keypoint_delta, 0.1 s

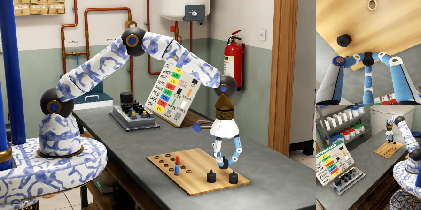R 210 564 1423, 0 100 1, 57 -1 82, 23, tips 0 -20 146, 17 9 146, -17 9 147. Base. Camera 620, 0 25 97, 100 2 0

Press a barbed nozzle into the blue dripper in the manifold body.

R474490547511500511488501490t500516492i479488487m522488487 B500500500
